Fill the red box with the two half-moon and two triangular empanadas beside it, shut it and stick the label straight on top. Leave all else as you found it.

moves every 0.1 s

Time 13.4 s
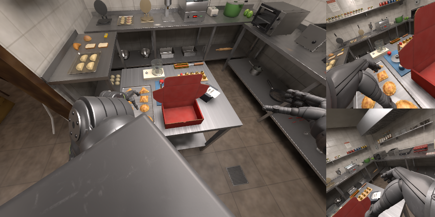C557 R578561293459545579588497548081t513490603i518589604m503590605r489590602l476588586e614569188 L462634349537592507504505400081t513511603i520411604m505411605r491467556l482468550e428614253 E550556

hold
hold
L499500498
hold
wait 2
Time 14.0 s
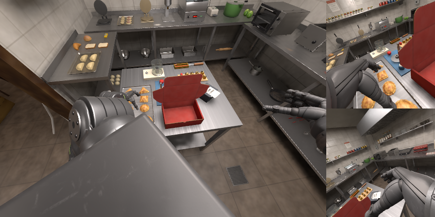C557 R578561293459545579588497548081t513490603i518589604m503590605r489590602l476588586e614569188 L462635349537593507504505400081t513511603i520411604m505411605r492467556l482468550e428614252 E550556

L502517495t500497501i500506501m500503500e495494494
L505535491t500495501i500508501m500505500e500494487
L507549488m500505500e500493484
L507552487t500495501i500503500m500505500e502495485
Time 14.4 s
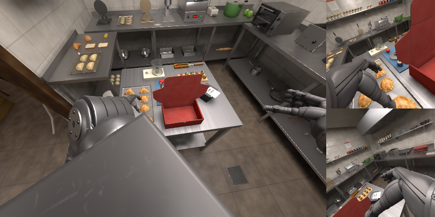C557 R578561293459545579588497548081t513490603i518589604m503590605r489590602l476588586e614569188 L464644347537592506504505400077t513506604i520419605m505415605r491467556l482468550e428613249 E550556

L507553487t500495500m500505500
L506551487t500488502i500506501m500505501r500499499l500499499e506500491
L504537490t500499500i500501500m500502500r500499500l500499500e504500495
Lt500491501i500505501m500505500r500499499
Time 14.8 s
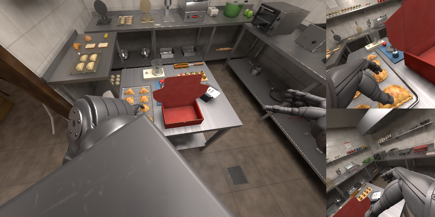C557 R578561293459545579588497548081t513490603i518589604m503590605r489590602l476588586e614569188 L466660343538592507504505400064t513498606i520423606m505420606r492466555l482467550e429612246 E550556

L500506498t501479499i499510500m500511499r500500498l500500498
Lt500503499i500498500m500499500r500501500l500501500
Lr500500501
Li501492499l500500501
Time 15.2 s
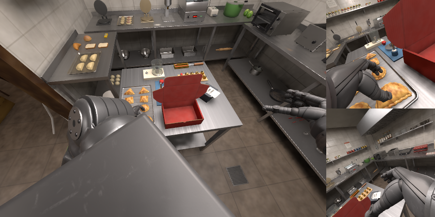C557 R578561293459545579588497548081t513490603i518589604m503590605r489590602l476588586e614569188 L466662343537593507504505400060t513495605i520423606m505422606r492467555l482468549e429612246 E550556

hold
hold
L499499500
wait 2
L501510500500501500500
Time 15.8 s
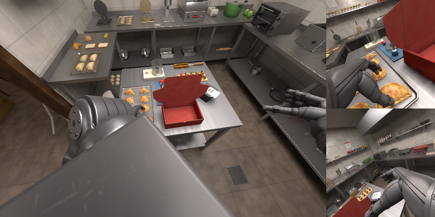C557 R578561293459545579588497548081t513490603i518589604m503590605r489590602l476588586e614569188 L466662343537593507504505400069t513501604i520420605m505420605r492466556l482467550e429612246 E550556

L503521500e499502507
L504529500e496502510
L503530500500501500500
L502528500
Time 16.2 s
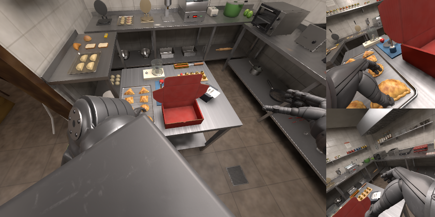C557 R578561293459545579588497548081t513490603i518589604m503590605r489590602l476588586e614569188 L467670343537593506503505400069t513501604i520420605m505420605r492466556l482467550e428613248 E550556

L501525500
L500519500
L499514499
L499508499
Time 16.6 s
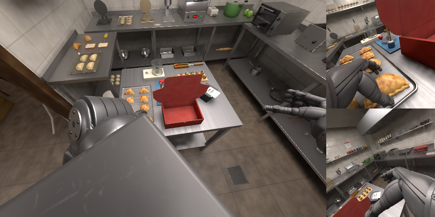C557 R578561293459545579588497548081t513490603i518589604m503590605r489590602l476588586e614569188 L468677343538592506503505400069t513501604i520420605m505420605r492466556l482467550e429614250 E550556

hold
hold
hold
Lt500495500i500505500m500505500
hold
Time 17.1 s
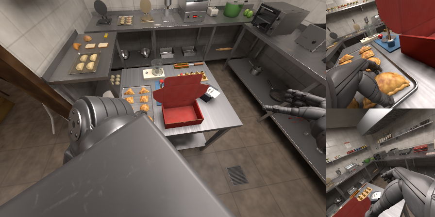C557 R578561293459545579588497548081t513490603i518589604m503590605r489590602l476588586e614569188 L468678343537593506503505400065t513500604i520423605m505422605r492466556l482467550e429614251 E550556

Li500505500m500505500
Lt499495500i500505500m500505500
Lt499495500i500505500m500505500
Lt499494500i500505500m500505500
Lt499497500i500501500m500501500
Lt500493500i499502500m500502499r500500498l500500499
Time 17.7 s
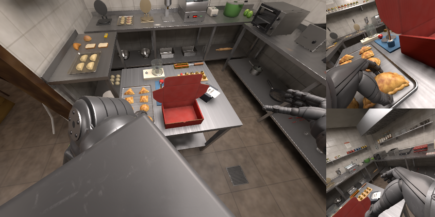C556 R578561293459545579588497548081t513490603i518589604m503590605r489590602l476588586e614569189 L468678343537593506503505400057t513497604i520428605m505427605r492466556l482467550e429614251 E550556

Lt500491500i499503500m500503499l501500498
Lt500490500i500504500m500504499r500500497
Li500505500m500504500l501500498
Lm500504500r500500498l500500498
Lr500500498l500500498
Lr500500498l500500498
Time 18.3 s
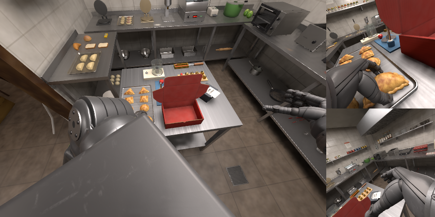C556 R578561293459545579588497548081t513490603i518589604m503590605r489590602l476588586e614569189 L468678343537593506503505400055t513496604i520429605m505428605r492466551l482467546e429614251 E550556

hold
Lr500500498l500499498
L499499500
L499491500
L500481500
L504467500m500504500r500499499
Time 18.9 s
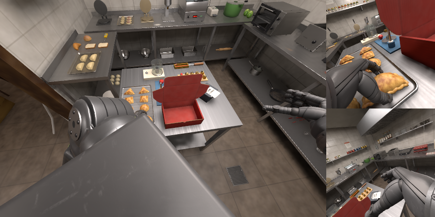C557 R578561293459545579588497548081t513490603i518589604m503590605r489590602l476588586e614569188 L468677343537593506503505400054t513495604i520430605m505428605r492466549l482466544e429614250 E550556

L509457500e494493496
L519450501e488492505
L530449503500501500500e483493516
L542456503e486499526
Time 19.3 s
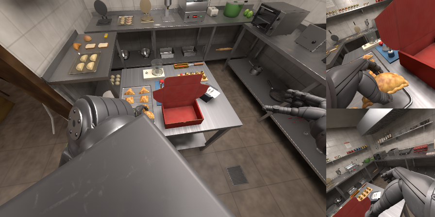C556 R578561293459545579588497548081t513490603i518589604m503590605r489590602l476588586e614569189 L473661344537593506503505400054t513495604i520430605m505427606r492465549l482466544e426612251 E550556

L551464502e492505534
L558475500500501500500e505513534
L561484498e520521530
L563491498500502499500e527524532
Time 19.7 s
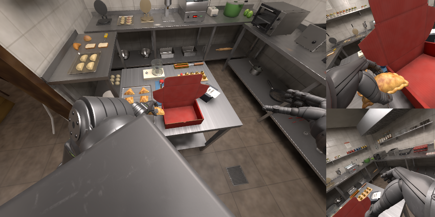C557 R578561293459545579588497548081t513490603i518589604m503590605r489590602l476588586e614569188 L492651344537593505502505400054t513495604i520430605m505427606r492465549l482466544e427616261 E550556

L563495498e534526530
L562497500e540525527
L561497500e541522529
L560498501500501500500e541518531
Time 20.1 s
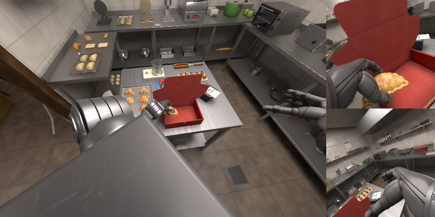C557 R578561293459545579588497548081t513490603i518589604m503590605r489590602l476588586e614568188 L510650344537593505500505400054t513495604i520430605m505427606r492465549l482466544e439624270 E550556

L559498501e543516529
L559499502500502500500e543512530
L559498502e543509531
L560499502e545506530
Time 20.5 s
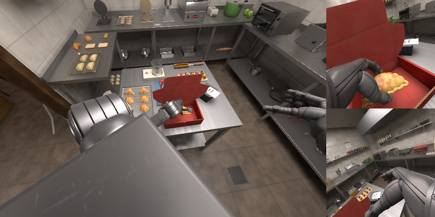C557 R578561293459545579588497548081t513490603i518589604m503590605r489590602l476588586e614569188 L533650345537593504499505400054t513495604i520430605m505427606r492465549l482466544e453629281 E550556

L556498501e541502532
L540498501500501499500e528500524
L520498500e513499515
hold
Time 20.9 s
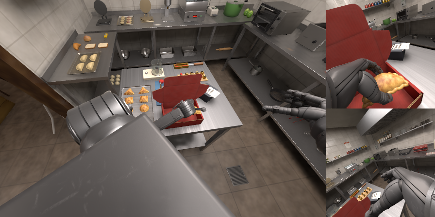C557 R577561293459545579588497548081t513490603i518589604m503590605r489590602l476588586e613568188 L548650346537593504498505400054t513495604i520430605m505427606r492465549l482466544e463629289 E550556

hold
hold
hold
hold
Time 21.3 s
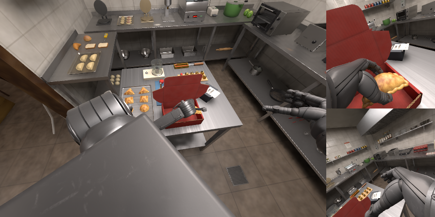C557 R577561293459545579588497548081t513490603i518589604m503590605r489590602l476588586e614568188 L548650346538593504498505400054t513495604i520430605m505427606r492465549l482466544e464629289 E550556

L499513499500494500500
L499526499500487500500t502492500r500499499
L499538498500485500500
L500543498501487500500e511503486
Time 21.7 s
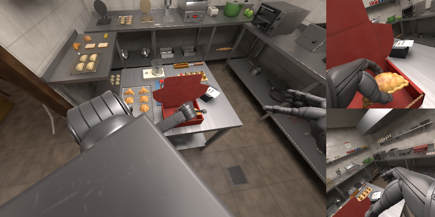C557 R577561293459545579588497548081t513490603i518589604m503590605r489590602l476588586e614568188 L548657346537593507509505400053t514494604i520430605m505427606r492465548l482466544e466630285 E550556

L500543498501492500500e502500500
L499540499e495497514
L498536500t499492500e493496519
L497532501e496497514
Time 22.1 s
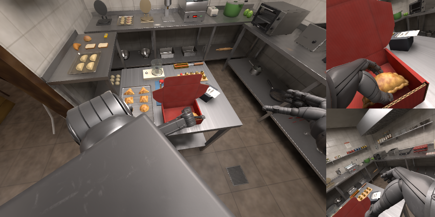C557 R577561293459545579588497548081t513490603i518589604m503590605r489590602l476588586e614569188 L548671346536593511516506401053t514494604i520430605m505427606r492465548l482466544e466630287 E550556

L498525500e500499507
L498517500
hold
L499503499
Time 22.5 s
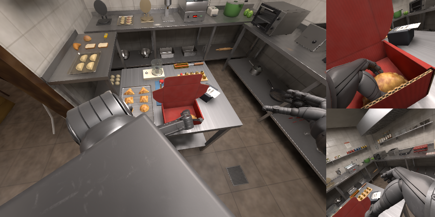C557 R577561293459545579588497548081t513490603i518589604m503590605r489590602l476588586e614568188 L548678346536593511515505401053t513494604i520430605m505427606r492465548l482466544e466629289 E550556

hold
hold
hold
L500499499t500494500i500503500m500504499
L500496499t500498500i500501500m500501500
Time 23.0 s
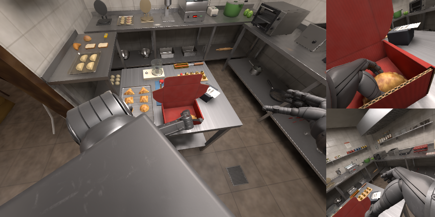C557 R577561293459545579588497548081t513490603i518589604m503590605r489590602l476588586e614568188 L548678346536593511516506401053t513494604i520430605m505427606r492465548l482466544e466629288 E550556

L500482500t500501500i500499500m500499500
L499467500t500501500i500498500m500498500
L499452500500502500500t500502500i500497500m500498500
L497444499500504500500t500503500i500495500m500497500r500500501l500500501e492497511
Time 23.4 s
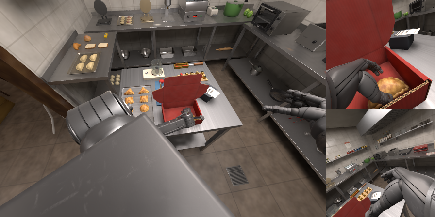C557 R577561293459545579588497548081t513490603i518589604m503590605r489590602l476588586e614568188 L548669346536593511515505401057t513496604i520428605m505425606r492465548l482466544e465629289 E550556

L490442499500510500500t500505500i500494500m500496500r500502502l500500502e482494518
L480447499500514501500r500501505l500501503e469490522
L462463498499512501500e456488514
L447479497499506502500t499500500r500501503e447486504
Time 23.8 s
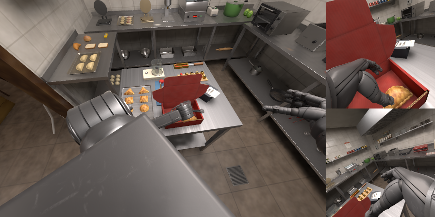C557 R577561293459545579588497548081t513490603i518589604m503590605r489590602l476588586e613569188 L543652345537593506503505400066t513500604i520422605m505422606r492466552l482467547e456627294 E550556

L436491496499501502500r500501502l500500501
L433496495500498502500r500500502l500500501
L432499494500496503500r500500502l500500501
L432501494500496503500l501500503
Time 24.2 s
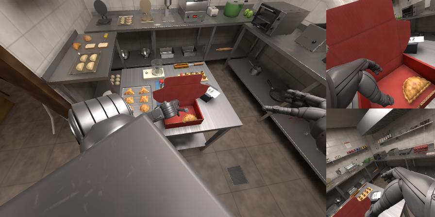C557 R577561293459545579588497548081t513490603i518589604m503590605r489590602l476588586e614569188 L524650344535593505503505400066t512500604i520422605m505422606r492466554l482467548e436621291 E550556

L432502494500495503500e444468479
L431502494500495503500
L431503492500495503500
L432505492499496503500
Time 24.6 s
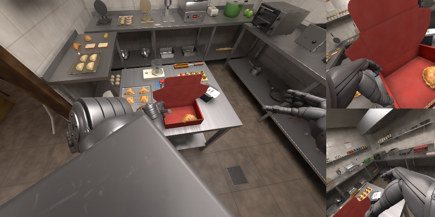C557 R578561293459545579588497548081t513490603i518589604m503590605r489590602l476588586e614569188 L499650342532595507508504400066t512500604i520422605m505422606r492467555l482467550e418609282 E550556

L433507492500496503500
L434508493500496503500e466458468
L435510495500496503500e473461468
L437511496500496503500e483470462
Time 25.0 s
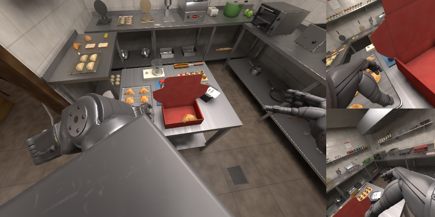C557 R578561293459545579588497548081t513490603i518589604m503590605r489590602l476588586e614569188 L477653340529596507512504401066t512500604i520422605m505422606r492467555l482467550e406595272 E550556

L438512498500495502500e494481455
L438512498500495503500e502490452
L438512498500496503500e506494456
L439513498500496503500e507495463
